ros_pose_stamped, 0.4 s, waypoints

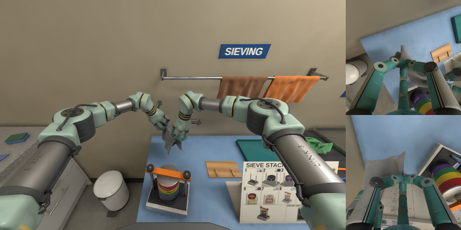R 598 -29 1046, 2 17 -99, -94 33 4, 1, tips 0 -10 145, 5 3 143, -8 3 144. L 697 54 1048, 26 -39 -88, 11 -90 43, 1, tips 0 10 144, 6 1 142, -9 -4 144. Base. Head 0 36. Camera 117 0 1556, 81 0 -59, 0 -100 0
right_pose: {position: {x: 0.5978, y: -0.0285, z: 1.0462}, orientation: {x: -0.577, y: 0.812, z: 0.064, w: 0.056}}
right_gripper: {position: 0.0008}
right_thumb: {thumb_x: 0.0000, thumb_y: -0.0101, thumb_z: 0.1446}
right_index: {index_x: 0.0054, index_y: 0.0034, index_z: 0.1428}
right_middle: {middle_x: -0.0082, middle_y: 0.0031, middle_z: 0.1438}
left_pose: {position: {x: 0.6973, y: 0.0536, z: 1.0481}, orientation: {x: 0.967, y: 0.083, z: 0.116, w: 0.211}}
left_gripper: {position: 0.0011}
left_thumb: {thumb_x: 0.0000, thumb_y: 0.0099, thumb_z: 0.1440}
left_index: {index_x: 0.0061, index_y: 0.0007, index_z: 0.1421}
left_middle: {middle_x: -0.0086, middle_y: -0.0043, middle_z: 0.1435}
base: {forward: 0.0000, left: 0.0000, turn_left: 0.000}
head: {pan: 0.001, tilt: 0.627}

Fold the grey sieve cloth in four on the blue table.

right_pose: {position: {x: 0.5884, y: -0.0241, z: 1.0441}, orientation: {x: -0.472, y: 0.878, z: 0.065, w: 0.049}}
right_gripper: {position: 0.0000}
right_thumb: {thumb_x: 0.0000, thumb_y: 0.0009, thumb_z: 0.1385}
right_index: {index_x: -0.0063, index_y: -0.0033, index_z: 0.1351}
right_middle: {middle_x: 0.0057, middle_y: -0.0034, middle_z: 0.1354}
left_pose: {position: {x: 0.7058, y: 0.0317, z: 1.0465}, orientation: {x: 0.958, y: -0.036, z: 0.166, w: 0.232}}
left_gripper: {position: 0.0000}
left_thumb: {thumb_x: 0.0000, thumb_y: 0.0011, thumb_z: 0.1392}
left_index: {index_x: -0.0058, index_y: 0.0036, index_z: 0.1351}
left_middle: {middle_x: 0.0049, middle_y: 0.0030, middle_z: 0.1357}
base: {forward: 0.0000, left: 0.0001, turn_left: 0.000}
head: {pan: 0.001, tilt: 0.625}
